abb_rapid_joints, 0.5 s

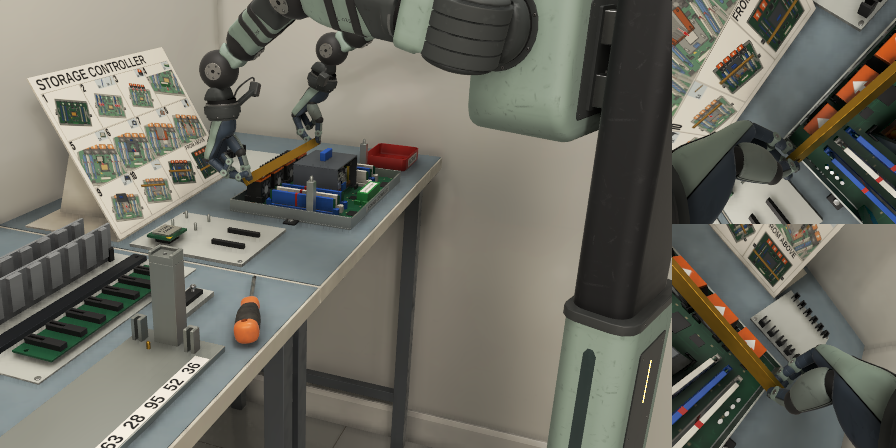R joints 100 -6 -6 44 -15 -38 -1, 652 -140 65, -33 -9 -94, 89 31 -34, 2, tips 13 31 104, 17 46 105, 6 45 105, -8 36 47. L joints 102 2 28 51 45 -48 -7, 560 151 62, -63 -23 -75, -67 -32 66, 0, tips 13 -35 104, 21 -47 106, 4 -29 97, -8 -36 47. Torso joints 805. Base. Camera -434 1052 481, 61 -71 -36, -75 -66 2
T_ROB_R: MoveAbsJ [100.4,-5.7,-6.4,44.2,-15.4,-38.0,-1.4], vmax, fine, tool0;
T_ROB_R: g_MoveTo 1.7;
T_ROB_R: Set_thumb [13.2,31.2,103.8];
T_ROB_R: Set_index [17.0,45.6,105.4];
T_ROB_R: Set_middle [5.7,45.4,105.0];
T_ROB_R: Set_ring [-8.1,35.5,47.2];
T_ROB_L: MoveAbsJ [101.5,2.3,28.3,51.3,45.1,-48.1,-6.6], vmax, fine, tool0;
T_ROB_L: g_MoveTo 0.0;
T_ROB_L: Set_thumb [13.3,-34.7,104.3];
T_ROB_L: Set_index [20.7,-46.8,105.7];
T_ROB_L: Set_middle [3.6,-29.4,96.9];
T_ROB_L: Set_ring [-8.2,-36.5,47.2];
Set_torso [805.3];
Set_base [0.0,0.0,0.0];

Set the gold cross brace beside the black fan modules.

T_ROB_R: MoveAbsJ [96.3,-4.9,-5.6,36.5,-15.7,-40.9,-2.9], vmax, fine, tool0;
T_ROB_R: g_MoveTo 0.0;
T_ROB_R: Set_thumb [13.2,53.2,93.8];
T_ROB_R: Set_index [16.5,32.2,99.6];
T_ROB_R: Set_middle [4.3,33.6,98.3];
T_ROB_R: Set_ring [-8.6,36.2,47.1];
T_ROB_L: MoveAbsJ [101.3,2.3,28.2,51.2,45.0,-48.1,-6.8], vmax, fine, tool0;
T_ROB_L: g_MoveTo 0.6;
T_ROB_L: Set_thumb [15.2,-61.0,90.3];
T_ROB_L: Set_index [14.4,-23.3,92.8];
T_ROB_L: Set_middle [3.6,-29.2,96.6];
